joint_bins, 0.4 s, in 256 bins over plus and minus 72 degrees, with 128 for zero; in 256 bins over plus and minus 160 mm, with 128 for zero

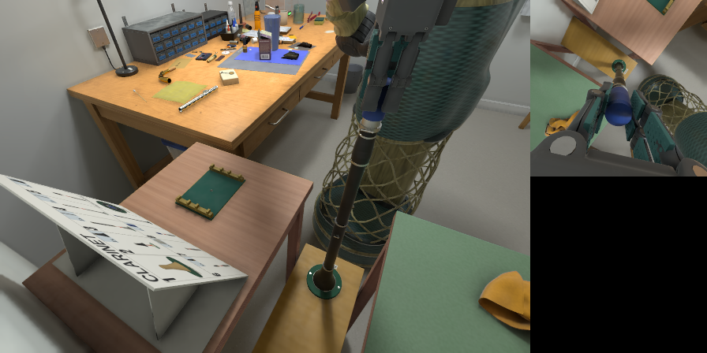R joints 139 7 63 87 140 80 118, 663 163 1191, 1 0 -100, -82 -57 0, 31. Torso joints 547. Base. Camera 1033 312 1369, -47 -54 -69, -73 68 -4

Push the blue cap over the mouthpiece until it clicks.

127 128 127 129 127 126 128 1 128 128 128 128
